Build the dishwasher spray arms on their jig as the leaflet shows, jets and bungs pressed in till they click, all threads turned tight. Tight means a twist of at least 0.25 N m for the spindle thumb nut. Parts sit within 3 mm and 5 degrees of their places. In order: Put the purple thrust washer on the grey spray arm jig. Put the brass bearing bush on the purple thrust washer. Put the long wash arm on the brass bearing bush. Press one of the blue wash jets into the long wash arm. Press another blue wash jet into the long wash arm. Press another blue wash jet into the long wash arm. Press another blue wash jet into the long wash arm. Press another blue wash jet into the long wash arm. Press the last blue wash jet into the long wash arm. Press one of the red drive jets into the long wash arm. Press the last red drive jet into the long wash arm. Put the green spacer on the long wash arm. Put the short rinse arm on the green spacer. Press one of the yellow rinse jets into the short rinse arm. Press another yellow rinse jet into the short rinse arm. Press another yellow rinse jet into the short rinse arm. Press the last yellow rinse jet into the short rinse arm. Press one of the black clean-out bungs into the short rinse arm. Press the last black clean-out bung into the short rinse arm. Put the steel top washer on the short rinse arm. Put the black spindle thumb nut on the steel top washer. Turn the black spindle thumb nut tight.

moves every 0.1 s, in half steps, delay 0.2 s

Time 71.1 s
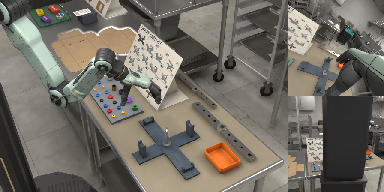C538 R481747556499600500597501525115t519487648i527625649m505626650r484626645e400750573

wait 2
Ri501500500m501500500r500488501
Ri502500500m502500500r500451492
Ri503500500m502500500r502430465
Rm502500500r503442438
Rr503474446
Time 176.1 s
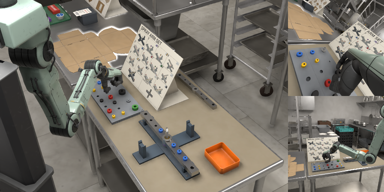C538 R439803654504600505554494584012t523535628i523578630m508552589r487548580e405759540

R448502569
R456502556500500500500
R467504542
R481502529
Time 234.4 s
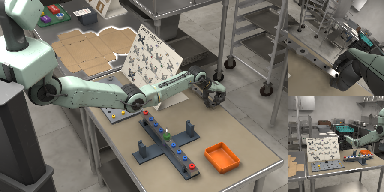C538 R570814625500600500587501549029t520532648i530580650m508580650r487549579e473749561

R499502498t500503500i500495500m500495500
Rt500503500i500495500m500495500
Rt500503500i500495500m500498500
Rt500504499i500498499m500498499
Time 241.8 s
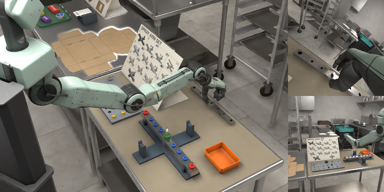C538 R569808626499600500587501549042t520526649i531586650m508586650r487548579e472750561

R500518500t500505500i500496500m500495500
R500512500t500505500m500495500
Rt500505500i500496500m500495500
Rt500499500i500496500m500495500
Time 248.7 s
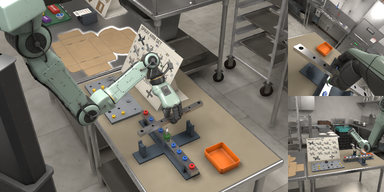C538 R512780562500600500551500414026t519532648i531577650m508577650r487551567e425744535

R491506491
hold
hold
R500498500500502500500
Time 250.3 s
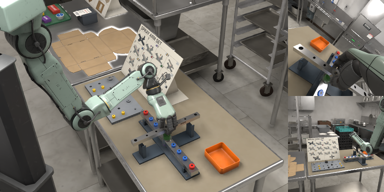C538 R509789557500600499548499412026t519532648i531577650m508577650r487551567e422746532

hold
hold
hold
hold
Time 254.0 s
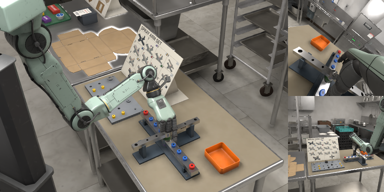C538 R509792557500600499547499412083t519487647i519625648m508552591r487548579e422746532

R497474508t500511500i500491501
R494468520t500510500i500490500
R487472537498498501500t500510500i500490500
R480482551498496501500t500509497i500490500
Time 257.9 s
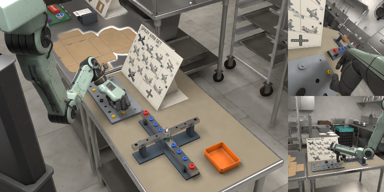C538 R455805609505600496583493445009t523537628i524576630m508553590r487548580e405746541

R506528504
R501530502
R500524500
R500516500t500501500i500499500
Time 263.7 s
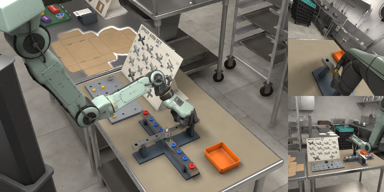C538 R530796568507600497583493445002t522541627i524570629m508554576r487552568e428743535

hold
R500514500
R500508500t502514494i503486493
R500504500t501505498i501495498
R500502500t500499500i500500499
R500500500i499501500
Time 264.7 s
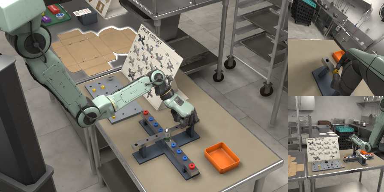C538 R530795568506600496583493445005t521539627i524572630m508554576r487552568e428744535

R439476524t501499500i500502500m500499505r500498504
R419482534500496500500i500502500m500500507r500499506
R405490538t501500501m500500507r500499506
R402498540498496501500m500500507r500499506
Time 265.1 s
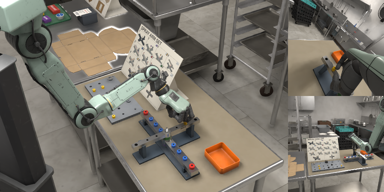C538 R521790572506600497583493445008t522537627i524575630m508553579r487551570e421746533

R402502541499494503500m500499506r500498505
R402504541501494502500t500500501m500499505r500498504
R402506540501494502500m500500502r500499503
R402510540501494502500m500500501
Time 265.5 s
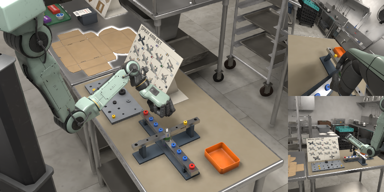C538 R499789580507600496586492449009t523537628i524576630m508553588r487549578e410748529

R402512540501494502500
R402514541499494503500
R402518541499494503500
R404522541502494504500
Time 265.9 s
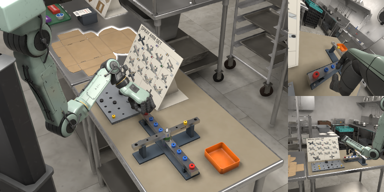C538 R477791589507600497588492453009t523537629i524576630m508553589r487548580e404749526

R406526540502494504500
R411528537501494502500
R422530532501496502500
R439530524500498504500
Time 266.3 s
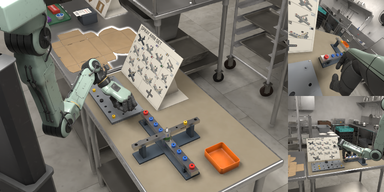C538 R456796597508600497590492457009t523537629i524576630m508553589r487548580e402749525

R454528519500498504500
R471522514
R484514508
R493506503
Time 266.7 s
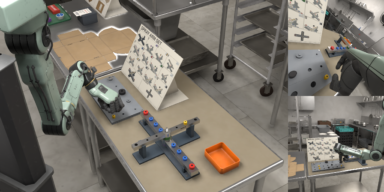C538 R444802602507600497591492458009t523537629i524576630m508553589r487548580e401749528

hold
hold
hold
hold
R508510503
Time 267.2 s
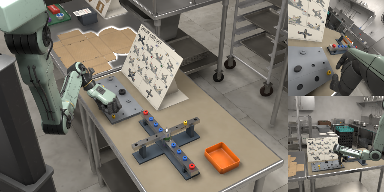C538 R442804603506600497591493458009t523537629i524576630m508553589r487548580e401749528

R515518504
R516524506
R513528505
R505530502
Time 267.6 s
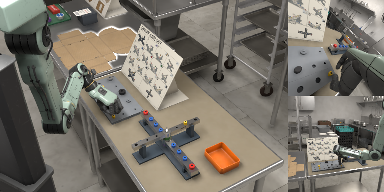C538 R445807604506600497591493458009t523537629i524576630m508553589r487548580e401748529

R500530500
R500524500
R500518500t500501500i500499501
R500510500t500504500i500496501
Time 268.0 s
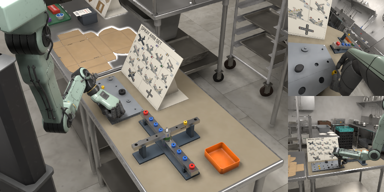C538 R446814604506600497591493458009t523537629i524576630m508553589r487548580e401748530

R500504500i500495500
Ri501495500
R500500500t500497500i500499500
Rt500502498i501495498m500500499r500500498
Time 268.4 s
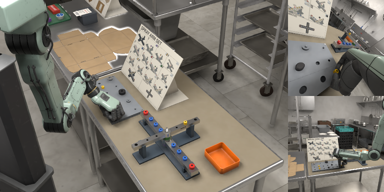C538 R446815604506600497591493458004t523540629i524572631m508553589r487548580e401748530

Rt501509495i502490494m500500496r500500496
R500498500t501514493i502487492
R500486500i502489494m500500496r500500496
R504472498t502514494i503488494m500500496r500500497
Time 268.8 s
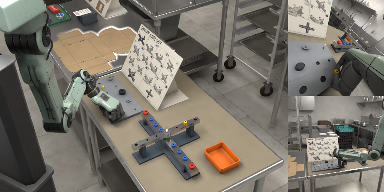C538 R446815604506600497591493458002t522540627i524570629m508553586r487548576e401748530

R519454489m500500496r500500497
R539438475i502488494m500500496r500501497
R561438460i500487494m500500496r500501497
R579446452
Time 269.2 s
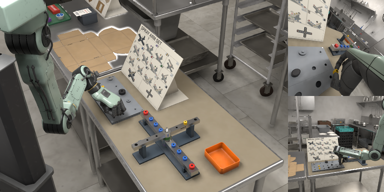C538 R450805602506600497591494458002t522541628i527570630m508553581r487549572e401749527

R587456446499500498500m500500497r500501497
R589464445
R591470444m500501498r500501498
R593474443
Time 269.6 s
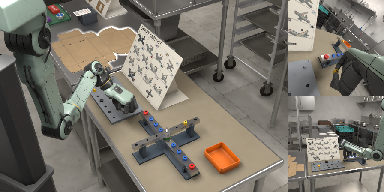C538 R468795591505600498591494459002t522541628i524570630m508553577r487550569e402749522

R594480442r500502499
R596484441
R596488441
R594490442
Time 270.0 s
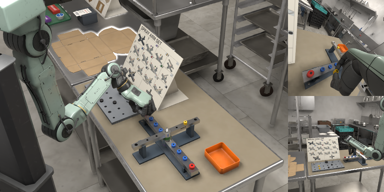C538 R489790578505600498591495459002t522541628i524570630m508554576r487552568e404749522

R589494445
R583500450
R569502459
R555506466
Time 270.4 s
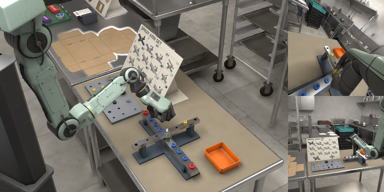C538 R509789566505600498591495459002t522541628i524570630m508554576r487552567e410749524

R536506479
R521506488
hold
R502500499
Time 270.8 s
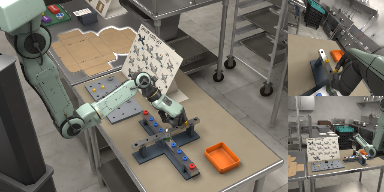C538 R518790561505600498591494459002t522541628i524570630m508554576r487552567e414748525

R500500500499500498500
hold
hold
hold
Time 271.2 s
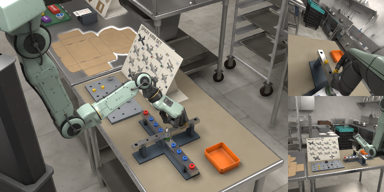C538 R518790561506600497591493459002t522541628i524570630m508554576r487552567e413748525

R505504506
R511506508
R511508508
R508512507
R504512505
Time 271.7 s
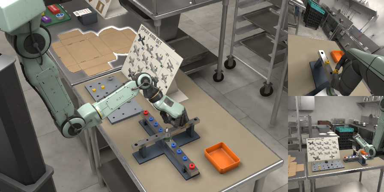C538 R520791562506600497591493459002t522541628i524570630m508554576r487552567e415748526

R500510500
R499508498
R500508500
R500508500
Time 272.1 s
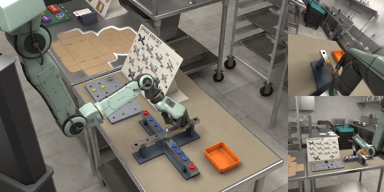C538 R520794563506600497591493459002t522541628i524570630m508554576r487552567e415748526

R500508500
R500508500
hold
hold
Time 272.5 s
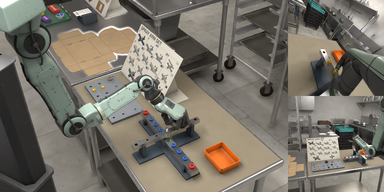C538 R520794563507600497591493459002t522541628i524570630m508554576r487552567e415748526

hold
R500510500t503517491i503484491
R500514500t504518491
R501516502i502483490
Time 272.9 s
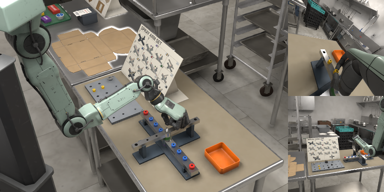C538 R520795563507600497591493459002t522541628i526570630m508554576r487552567e415748526

R502518504
R501522502
R500520500
R500516500
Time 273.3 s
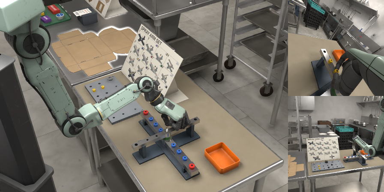C538 R520796563507600497591493459002t522541627i524570630m508554576r487552567e415748526

hold
hold
R500512500
R500506500t503514494i502487493
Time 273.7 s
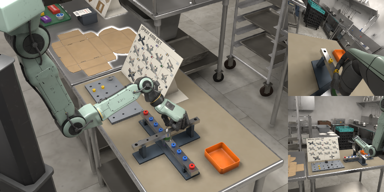C538 R520796563507600498591493459002t522541627i524570630m508554576r487552567e415748526

R500502500t501505498i501495498
R500500500t500499500i500500501
Ri500501500
R499498503t500499500
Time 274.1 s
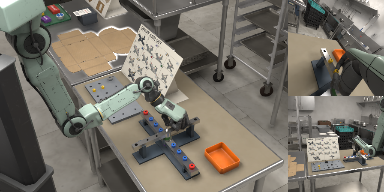C538 R520796563506600497591493459003t522540628i524570630m508554576r487552567e415748526

R497488504i500501499
R494476507t500497501i500502500
R475470527500498500500t500497499i500502499
R455468550500492500500t500499500i500503500m500500501r500499501
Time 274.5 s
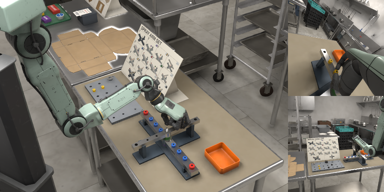C538 R520794563506600497591493459006t522538628i524573630m508554576r487552567e415748526

R438474567500484500500m500499506r500498505
R430482577500474500500t500500501m500498509r500497508
R428488582500468500500i499501500m500498509r500497508
R428492582501464502500m500500507r500499506
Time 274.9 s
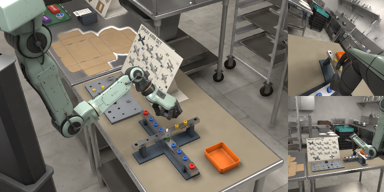C538 R507788577508600498595492470008t522537628i524575630m508552582r487550572e410748526

R428496582501462502500r500500504
R426500583501460502500
R426500583501460502500m500500501
R426502583501462502500m500500501r500500501
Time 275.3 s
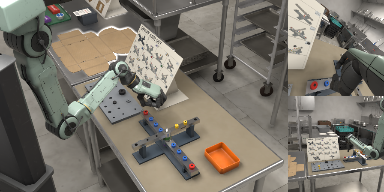C538 R491787595508600499600492498009t522537628i523576630m508552588r487549579e406749524

R426504583501462502500
R426506583501460502500
R428508582501460502500
R426510583503462501500
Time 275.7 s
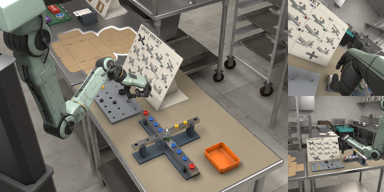C538 R475787613508600501596492526009t522536628i523576630m508552589r487549580e404749525

R426512583503462501500
R428514582502460504500
R428516582501460502500
R428520582503462501500
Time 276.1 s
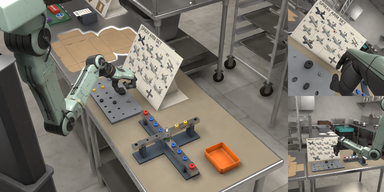C538 R459790631506600503585493553009t522536628i523576630m508552589r487549580e404748529

R428524582503462501500
R429526580501462502500
R436528574501468502500
R441532567503476501500
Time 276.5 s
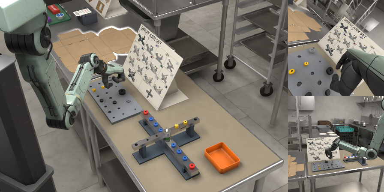C538 R443795649505600504566493575009t522536628i523576630m508552589r487549580e404747537

R452532553503484501500
R464528541503490501500
R477520526
R487514515
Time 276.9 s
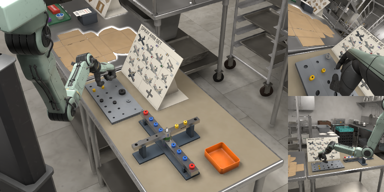C538 R432802661505600505555493583009t522536628i523576630m508552589r487549580e404745545

R496506506501500502500
hold
hold
R500500500
